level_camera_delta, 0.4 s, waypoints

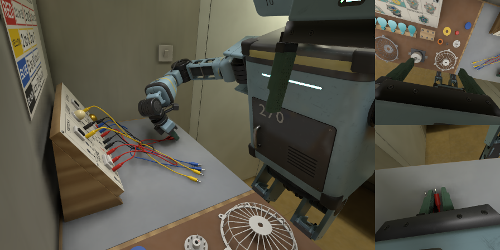R -28 425 817, 48 78 39, 63 0 -78, 19. L 149 71 195, 0 100 0, -48 0 88, 110. Base. Camera 441, 3 41 91, 100 -7 0

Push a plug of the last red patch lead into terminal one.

R486503489500500501500 L498501500500500500500 B500500500
